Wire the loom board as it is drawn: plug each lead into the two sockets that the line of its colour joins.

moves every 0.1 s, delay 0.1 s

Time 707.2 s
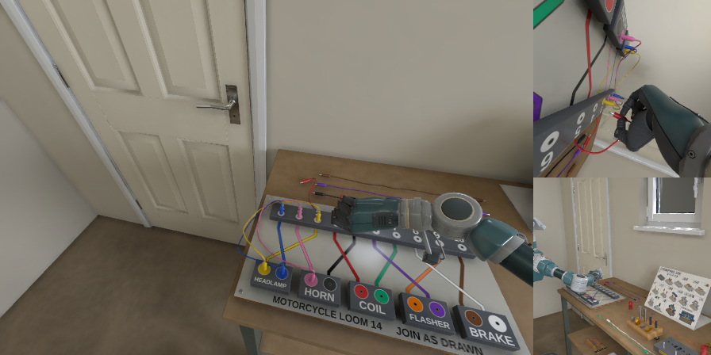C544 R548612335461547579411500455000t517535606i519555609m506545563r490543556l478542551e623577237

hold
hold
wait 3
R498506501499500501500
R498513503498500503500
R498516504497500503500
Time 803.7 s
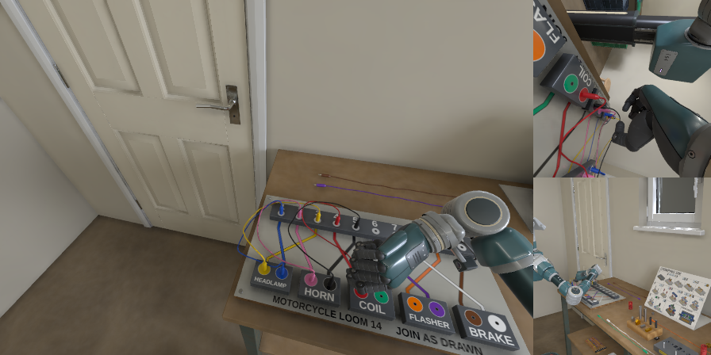C544 R544606299430561537449493415011t518529606i517566608m506543574r490540566l479539560e615598232

R501471521490517496500
R501477522490517497500e504486514
R501483520490517497500
R500488517489517498500
R499491514489517498500
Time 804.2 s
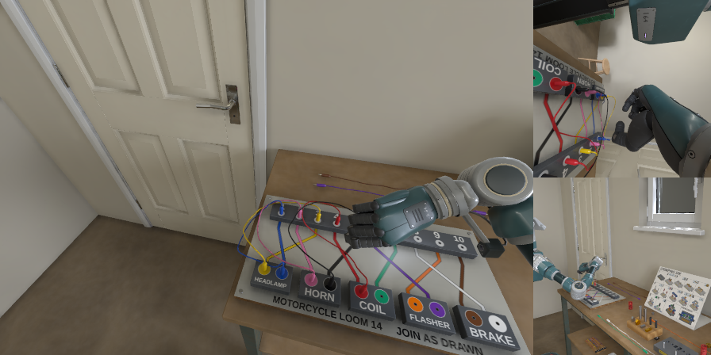C544 R546594310447573544425484436011t518529606i517566608m506543574r490540566l479539560e617592239

R499494514489517499500
R500495514489517499500
R500496515489518500500
R500497516490518500500
R500498517490517500500
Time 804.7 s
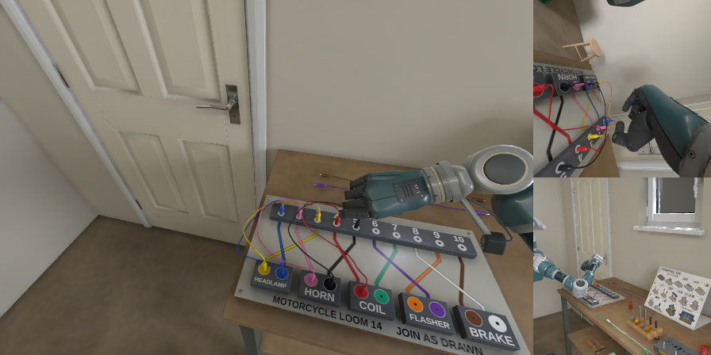C544 R547592318462582542409475466011t518529606i517566608m506543574r490540566l479539560e617588242

R500499517489517501500
R500499518489517502500
R500499518490517502500
R500499518490518501500
R500500518490518502500
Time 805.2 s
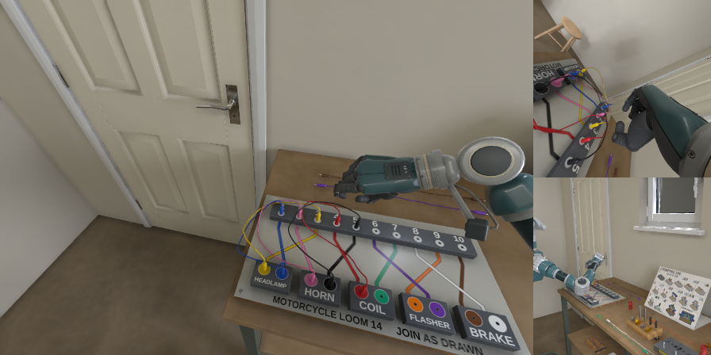C544 R548592327472589536405470500011t518529606i517566608m506543574r490540566l479539560e617586246

R500499519490517502500
R501499519490517503500
R501499519490518503500
R501500518490518503500
R500500519490517503500
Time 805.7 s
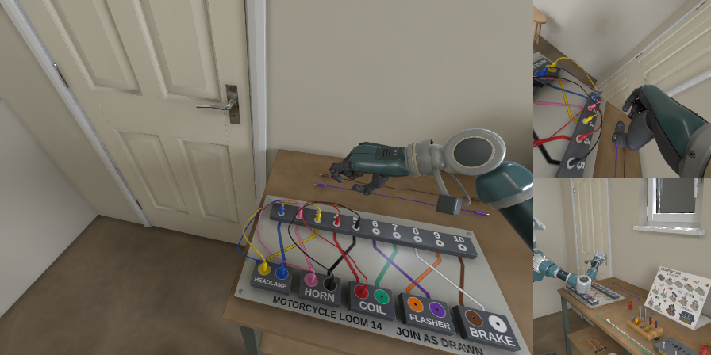C544 R549592337478594526412470536011t518529606i517566608m506543574r490540566l479539560e616584251

R500500519490517503500e497493511
R501500518490517504500
R502499518490517504500
R502500518490517505500
R501499518491517505500
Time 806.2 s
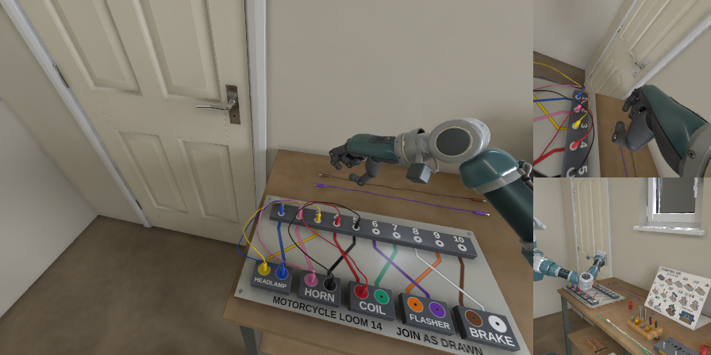C544 R550593347478596515429474565011t518529606i517566608m506543574r490540566l479539560e614582257

R501500518491518505500
R501500518491517505500
R501500517491517506500
R501500517491517507500
R502500516491517507500
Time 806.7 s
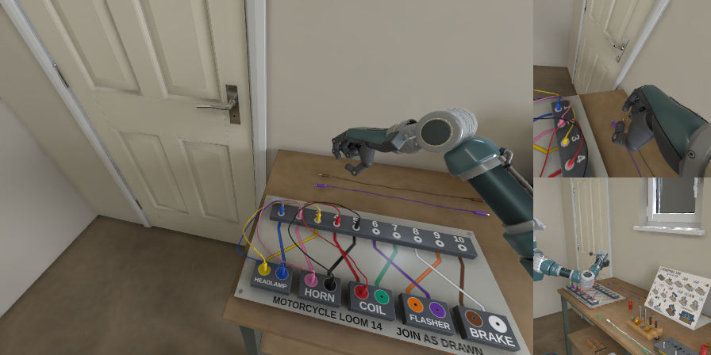C544 R551593356472596506455481587011t518529606i517566608m506543574r490540566l479539560e611580263

R502501515492517507500
R502503514492517507500
R501503513493517508500
R502504512493517509500
R502505510493517509500
